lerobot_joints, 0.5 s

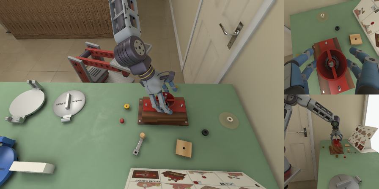R joints 54 19 105 43 48 0, 751 -392 131, 56 9 -82, 15 -99 0, 94, tips 19 -55 147, 18 55 147, -18 44 147, -18 -44 148. Torso joints 300. Camera 808 -699 593, -29 50 -81, 89 45 -4
{"j1.pos": 54.3, "j2.pos": 18.5, "j3.pos": 104.5, "j4.pos": 42.7, "j5.pos": 48.4, "j6.pos": 0.5, "grip.pos": 74, "thumb_x.pos": 18.5, "thumb_y.pos": -55.0, "thumb_z.pos": 146.8, "index_x.pos": 18.4, "index_y.pos": 54.8, "index_z.pos": 146.5, "middle_x.pos": -18.4, "middle_y.pos": 43.7, "middle_z.pos": 147.0, "ring_x.pos": -18.4, "ring_y.pos": -44.0, "ring_z.pos": 147.6, "t1.pos": 299.7}

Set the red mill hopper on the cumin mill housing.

{"j1.pos": 54.3, "j2.pos": 18.5, "j3.pos": 104.5, "j4.pos": 42.6, "j5.pos": 48.4, "j6.pos": 0.5, "grip.pos": 91, "thumb_x.pos": 18.5, "thumb_y.pos": -65.0, "thumb_z.pos": 146.9, "index_x.pos": 18.4, "index_y.pos": 67.4, "index_z.pos": 146.7, "middle_x.pos": -18.4, "middle_y.pos": 61.8, "middle_z.pos": 147.1, "ring_x.pos": -18.4, "ring_y.pos": -63.6, "ring_z.pos": 146.9, "t1.pos": 299.7}
